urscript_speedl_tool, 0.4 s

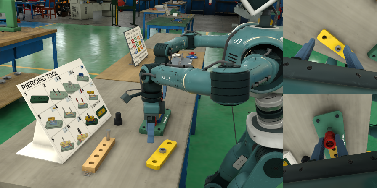R 98 467 1286, 0 100 0, 97 0 -23, 27. L 41 461 891, 0 100 -1, -2 1 100, 74. Base. Camera 574, 1 34 94, 100 -3 0

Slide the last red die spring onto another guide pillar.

speedl(in_tool([0.003, 0.003, 0.096, 0.00, 0.00, 0.00]), a=5) # right
rq_move(254) # right
speedl(in_tool([0.000, 0.000, 0.000, 0.00, 0.00, 0.00]), a=5) # left
rq_move(84) # left
set_base([0.000, 0.000, 0.000])
